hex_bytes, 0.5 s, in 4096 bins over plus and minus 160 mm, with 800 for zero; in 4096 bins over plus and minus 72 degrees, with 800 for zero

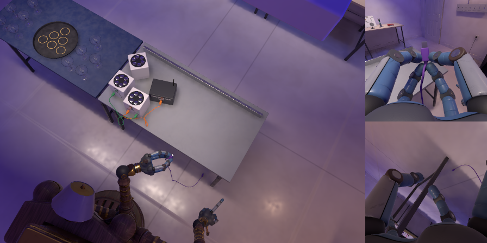R 350 2340 127, 47 82 32, -72 14 68, 24, tips 0 -22 178, 146 0 158, 0 22 179, -146 0 158. L 7 1708 406, 95 4 31, 24 -70 -67, 13, tips 0 20 177, 20 -4 177, -2 -13 174, -12 0 173. Base. Camera 2877, 5 93 35, 100 -5 0

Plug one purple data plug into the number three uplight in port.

8038087F1800800800E0A8008008008008008008008008008008008007FD8067E6800800800FF3800800800800800800800800800800800800800800800
